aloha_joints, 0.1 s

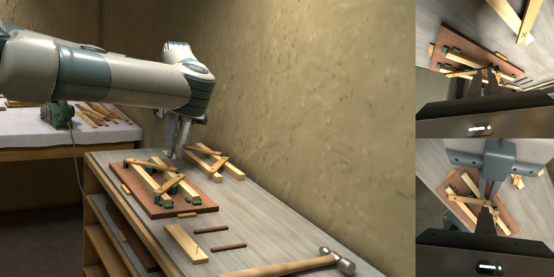R joints 80 -1 -81 73 77 -95 32, 631 114 133, 0 0 -100, 65 -76 0, 0. L joints 74 22 -76 52 108 -99 -109, 663 141 88, -45 -39 -80, 65 -76 0, 16. Torso joints 800. Base. Camera -34 -1132 582, 51 81 -29, 85 -51 9
[1.285, 0.393, -1.324, 0.914, 1.883, -1.732, -1.903, 0.13, 1.399, -0.019, -1.411, 1.272, 1.351, -1.665, 0.557, 0.00, 0.800, 0.000, 0.000, 0.000]

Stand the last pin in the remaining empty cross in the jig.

[1.284, 0.393, -1.324, 0.914, 1.883, -1.731, -1.903, 0.13, 1.396, -0.003, -1.411, 1.296, 1.352, -1.667, 0.556, 0.11, 0.800, 0.000, 0.000, 0.000]
